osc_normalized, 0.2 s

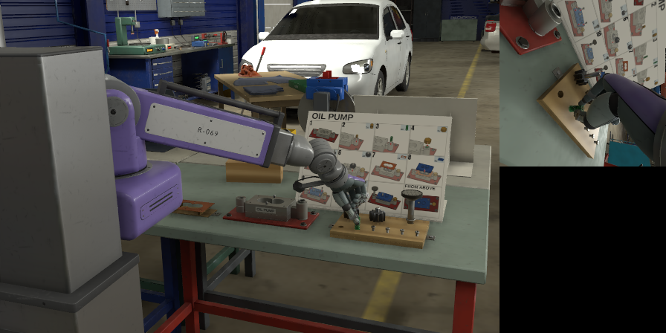R 484 -422 48, 1 -43 -90, 100 2 0, 0, tips 16 39 122, 16 62 122, 7 34 80, -8 29 69, -16 30 60. Base. Camera -865 -638 563, 90 34 -27, 34 -94 -3

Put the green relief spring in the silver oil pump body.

[0.022, 0.052, 0.070, -0.009, -0.010, 0.121, 1.00, 0.000, 0.000, 0.000, 0.000, 0.000, 0.000, -0.001, -0.001, -0.013, 0.001, 0.000, -0.009, -0.004, 0.005, -0.009, 0.000, 0.000, 0.000]
